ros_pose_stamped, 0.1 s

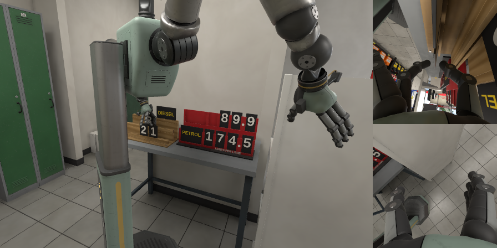R 354 -562 383, 58 8 -81, 0 -100 -10, 126, tips 0 -75 145, 23 74 147, 0 74 147, -23 74 147. L 240 439 133, 23 -49 -84, 84 54 -9, 17, tips 0 19 144, 23 -103 129, 0 -17 146, -23 -102 129. Base. Camera -238 -831 529, 49 82 -28, 86 -50 4
right_pose: {position: {x: 0.3539, y: -0.5616, z: 0.3829}, orientation: {x: -0.951, y: 0.015, z: -0.305, w: 0.046}}
right_gripper: {position: 0.1261}
right_thumb: {thumb_x: 0.0000, thumb_y: -0.0753, thumb_z: 0.1451}
right_index: {index_x: 0.0230, index_y: 0.0736, index_z: 0.1467}
right_middle: {middle_x: 0.0000, middle_y: 0.0736, middle_z: 0.1467}
right_ring: {ring_x: -0.0230, ring_y: 0.0736, ring_z: 0.1467}
left_pose: {position: {x: 0.2400, y: 0.4390, z: 0.1327}, orientation: {x: 0.447, y: 0.849, z: -0.171, w: 0.224}}
left_gripper: {position: 0.0175}
left_thumb: {thumb_x: 0.0000, thumb_y: 0.0185, thumb_z: 0.1443}
left_index: {index_x: 0.0230, index_y: -0.1027, index_z: 0.1291}
left_middle: {middle_x: 0.0000, middle_y: -0.0166, middle_z: 0.1464}
left_ring: {ring_x: -0.0230, ring_y: -0.1024, ring_z: 0.1290}
base: {forward: 0.0000, left: 0.0000, turn_left: 0.000}

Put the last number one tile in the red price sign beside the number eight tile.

right_pose: {position: {x: 0.3541, y: -0.5618, z: 0.3828}, orientation: {x: -0.951, y: 0.016, z: -0.304, w: 0.047}}
left_pose: {position: {x: 0.2385, y: 0.4410, z: 0.1211}, orientation: {x: 0.447, y: 0.849, z: -0.170, w: 0.224}}
left_gripper: {position: 0.0177}
left_thumb: {thumb_x: 0.0000, thumb_y: 0.0183, thumb_z: 0.1442}
left_index: {index_x: 0.0230, index_y: -0.1028, index_z: 0.1294}
left_middle: {middle_x: 0.0000, middle_y: -0.0163, middle_z: 0.1465}
left_ring: {ring_x: -0.0230, ring_y: -0.1025, ring_z: 0.1289}
base: {forward: 0.0001, left: -0.0001, turn_left: 0.000}
